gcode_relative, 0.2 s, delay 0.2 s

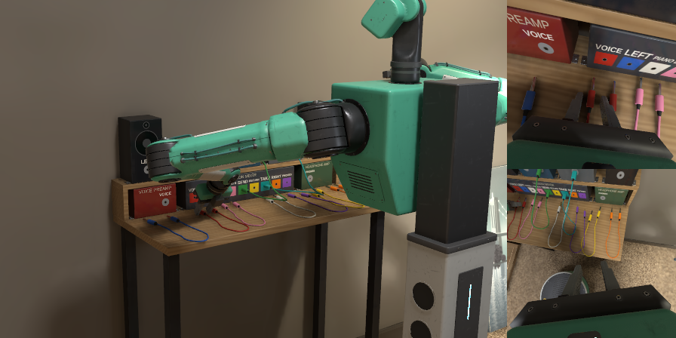R 433 -332 282, 44 16 -88, 34 -94 0, 37. L 709 199 18, 64 1 -77, 0 -100 -1, 34. Base. Camera -1108 1249 632, 80 -55 -22, -56 -83 1

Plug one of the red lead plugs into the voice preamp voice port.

T2 G91 G1 X0.1 Y-0.1 Z-1.1 A0.0 B0.0 C0.0 S0.1
